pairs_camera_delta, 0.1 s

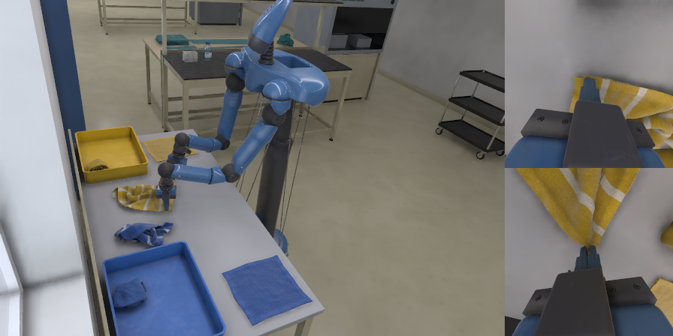R -429 46 2020, -27 87 41, -91 -37 17, 5. L -430 197 1852, -11 84 54, -99 -3 -16, 0. Base. Camera 2045, 11 -84 -54

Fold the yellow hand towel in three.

R: position x=+0 y=+0 z=+0 grip=+2 | L: position x=+1 y=-5 z=-2 grip=+22 | base forward=+0 left=+0 turn_left=+0.0
